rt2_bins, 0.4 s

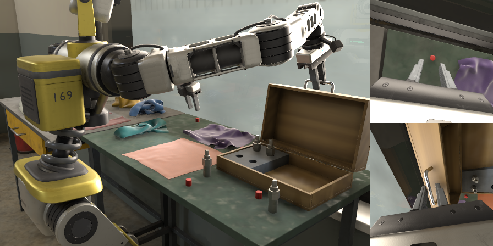R 618 -325 1023, 38 -1 -93, -93 1 -38, 22. L 640 290 832, 31 1 -95, 0 -100 -1, 40. Base. Camera -343 -896 1207, 59 76 -28, 78 -62 -1

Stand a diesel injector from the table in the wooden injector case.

0 118 129 149 128 128 128 204 128 128 128 128 128 128 163 128 128 128
